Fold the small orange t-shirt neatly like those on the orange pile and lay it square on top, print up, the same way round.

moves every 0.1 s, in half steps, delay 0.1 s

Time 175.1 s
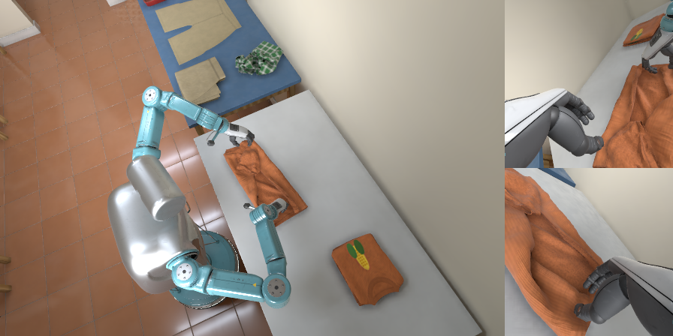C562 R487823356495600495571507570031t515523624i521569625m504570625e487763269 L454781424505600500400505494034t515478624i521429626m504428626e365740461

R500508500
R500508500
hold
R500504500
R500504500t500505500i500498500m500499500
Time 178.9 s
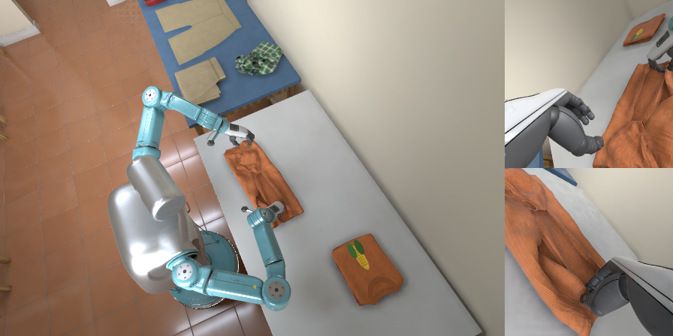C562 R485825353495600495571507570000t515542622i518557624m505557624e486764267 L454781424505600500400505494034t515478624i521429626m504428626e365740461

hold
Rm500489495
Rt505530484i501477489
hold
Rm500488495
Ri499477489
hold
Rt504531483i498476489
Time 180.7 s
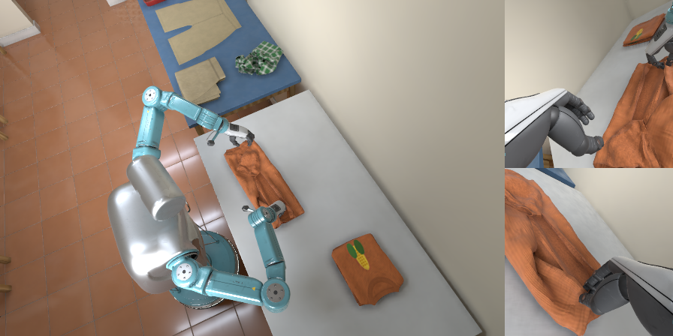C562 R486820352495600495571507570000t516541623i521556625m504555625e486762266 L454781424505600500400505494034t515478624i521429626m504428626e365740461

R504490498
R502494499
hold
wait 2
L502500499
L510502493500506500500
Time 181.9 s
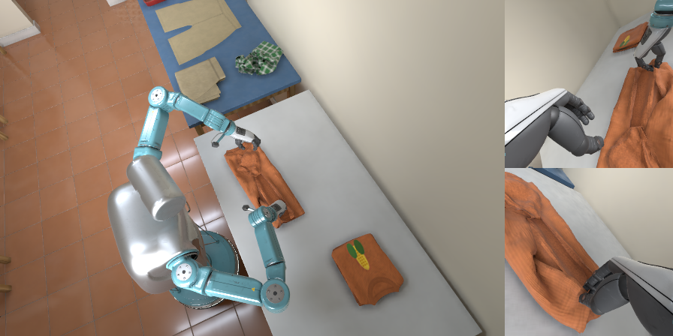C562 R487818352495600495571507570000t516541623i521556625m504555625e486761265 L461783418504600500400504509034t515478624i521429626m504428626e372739460

L556518455500532504500
R498502501 L554520456501530502500e565506475
L553522456501528502500e562504472
R498502501 L552524455501528502500
R498502501 L549526454500528500500
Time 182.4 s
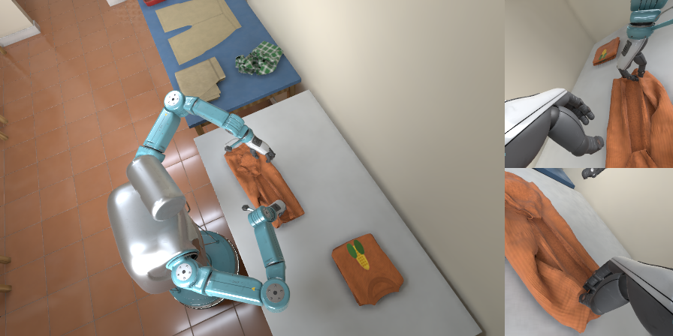C562 R486819353495600495571507570000t516541623i521556625m504555625e486761266 L476788406501600500407501536034t515478624i521429626m504428626e389741453

L547526454500526500500
R496502502 L544528456500524500500
L543528454500524500500
R498502501 L541530455500522500500
R498502501 L538532454500522500500
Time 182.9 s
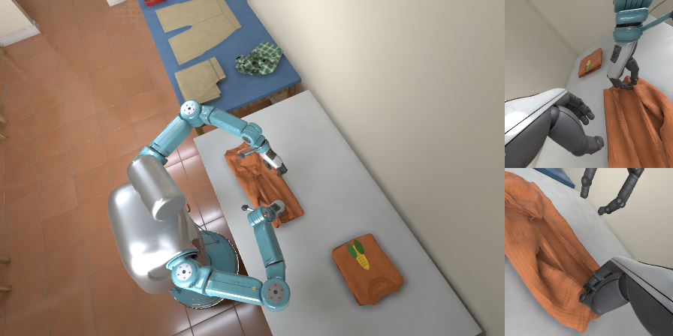C562 R486819353495600495571507570000t516541623i521556625m504555625e486761266 L488795394500600500418500557034t515478624i521429626m504428626e405748444

L537536455500520500500
R498502501 L535540456500518500500e541526455
R498502501 L536542457499518498500e537526455
R498502501 L533546456499518498500
L531550457500516500500
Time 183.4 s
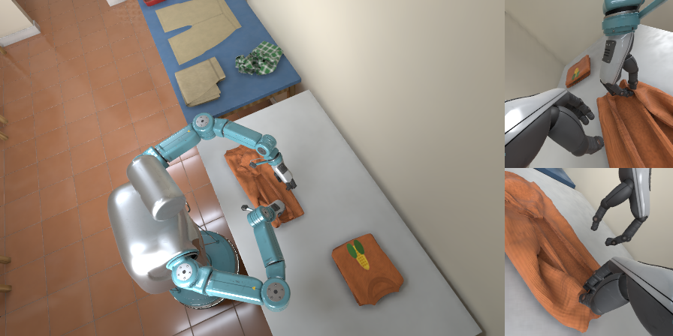C562 R485820353495600495571507570000t516541623i521556625m504555625e486762266 L498806382500600500430500571034t515478624i521429626m504428626e417755432

R498502501 L531550457502516499500
R498502501 L527548462502514499500
R498502501 L520544467499510498500
L515532476499508498500
L512522483
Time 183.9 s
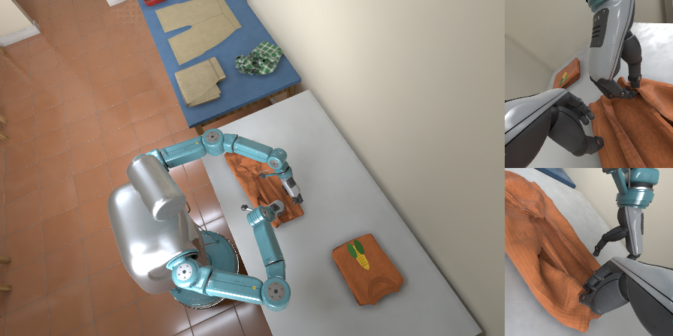C562 R485820353495600495571507570000t516541623i521556625m504555625e486762267 L504818372500600500439500580034t515478624i521429626m504428626e425765418

L507512490500502500500
hold
hold
hold
hold
L500504500
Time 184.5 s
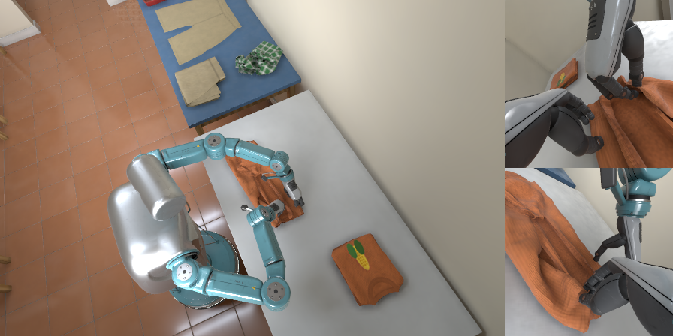C562 R485820353495600495571507570000t516541623i521556625m504555625e486762267 L506820370500600500441500581034t515478624i521429626m504428626e426767414

L500508500
L500510500
L500512500
L500512500
L500510500
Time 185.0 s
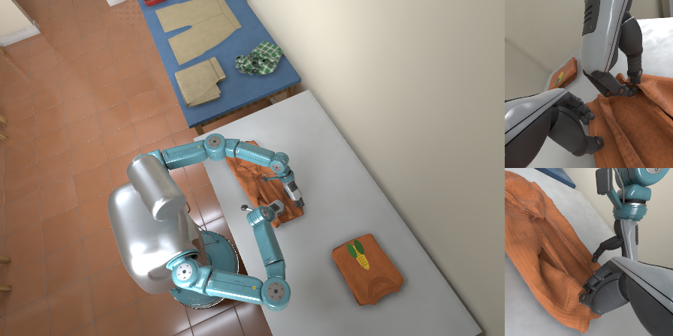C562 R485820353495600495571507570000t516541623i521556625m504555625e486762267 L506823370500600500441500581034t515478624i521429626m504428626e426769413

L500508500
L500508500
L501506502
L501506502
L500506500
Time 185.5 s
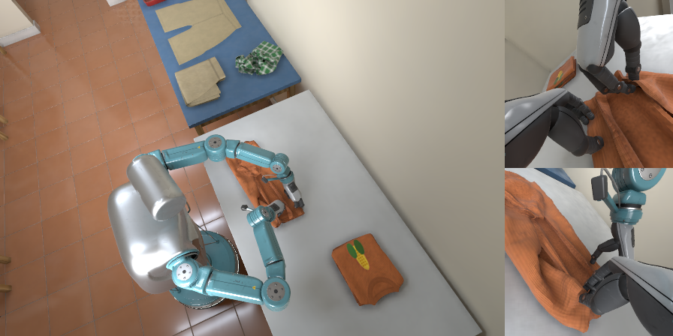C562 R485820353495600495571507570000t516541623i521556625m504555625e486762267 L506824370500600500441500581034t515478624i521429626m504428626e426770413

hold
L500506500
hold
L500500500i500499500
hold
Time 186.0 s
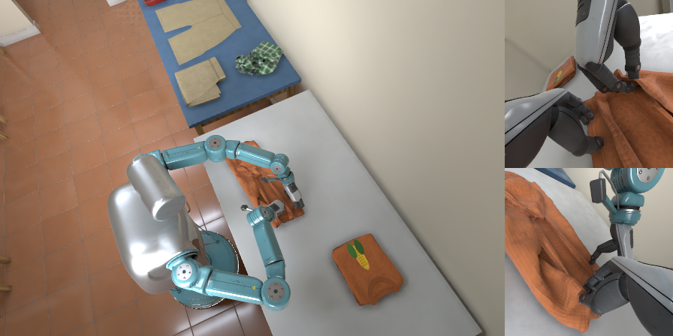C562 R485820353495600495571507570000t516541623i521556625m504555625e486762267 L506825370500600500441500581034t515478624i521429625m504429625e426770413

hold
Lt500501501
hold
hold
Lt501501500
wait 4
Rt503529485i499479490m501490495
Rt501515494i500489495m500496498
Rt499497500i500502499m500504500
Rt499491502i500506501m500507501
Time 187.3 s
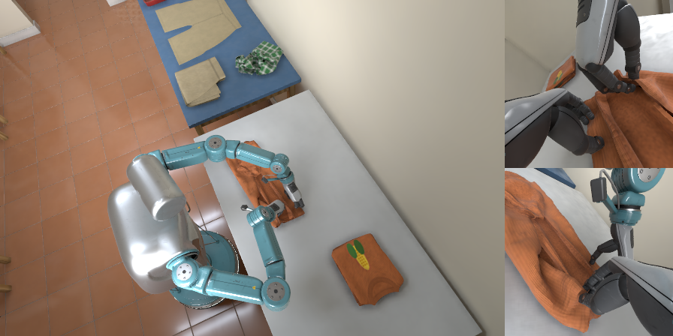C562 R485820353495600495571507570000t516541623i521556625m504556625e486762267 L506825370500600500441500581035t515478625i521428625m504429625e426770413

Rt499489502i500507501m500507501
hold
Rt500497500i500502500m500501500
Li501499500
R501500502t500498500i500502500m500502500
R503500503m500502500 Lt500501499
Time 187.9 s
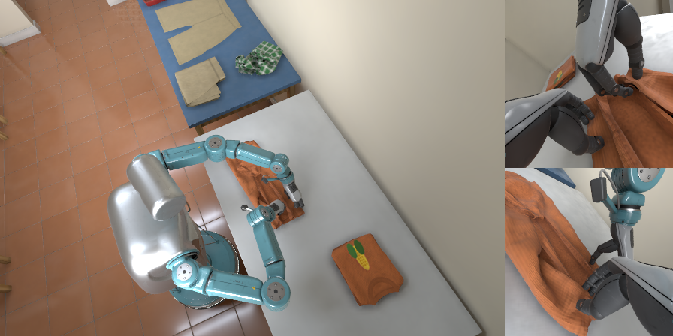C562 R485820353495600495571507570017t515531624i521563626m504563626e486762267 L506825370500600500441500581035t515478625i521428625m504429625e426770413

R504500505t500497500i500503500m500503500 Li500499500
R505500506
R504500505
Li499499500
Lt500499501i499501500m500501500
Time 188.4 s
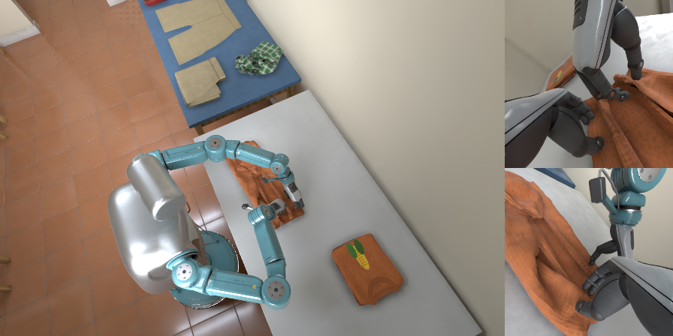C562 R486820354495600495571507570023t515528624i521566626m504566626e486762268 L506825370500600500441500581035t515479624i522428625m504429625e426770413

Lt500494499i500504499m500503499
Lt501490499i500507499m500504499
Lt501492499m500504499
Lt500497500i500502500m500502500
Lt500501500m500501500
L500502500t499502501
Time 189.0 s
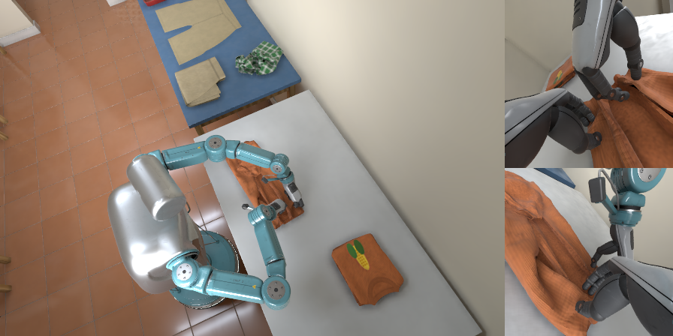C562 R486820354495600495571507570023t515528624i521566626m504566626e486762268 L506825370500600500441500581024t516472624i521434624m504433625e426770413

Lt499503501
L500504500i500499501
Lm500501501
L501504502
L504504505
L507504506i500500501m500501500
L510504507
L512504508m500501500
L513504509t500500501i500500499
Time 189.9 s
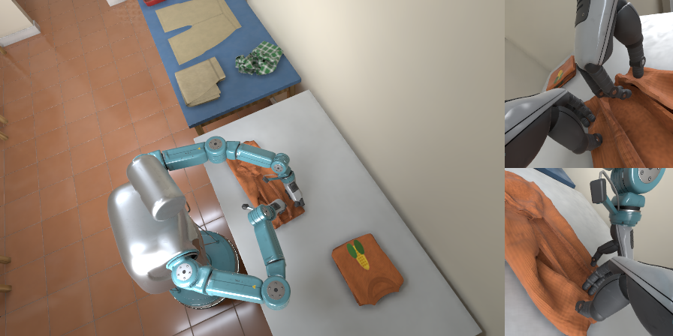C562 R486820354495600495571507570023t515528624i521566626m504566626e486762268 L507825371500600500441500581024t515473624i521434626m504434625e427771411

L513504509
L513504509t500499500m500501500
L513502509i500500501
L513504509m500501500
L512502508
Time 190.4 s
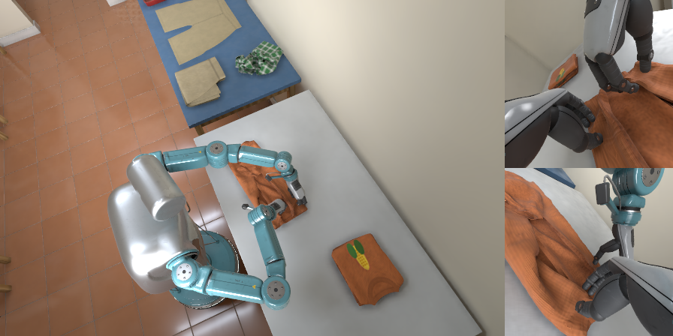C562 R486820354495600495571507570023t515528624i521566626m504566626e486762268 L510825373499600500441500581022t516472624i521435625m504436625e429770403

L510504507i500501500m500501500
L509504505t499499500
L506502504
hold
Lm500501500
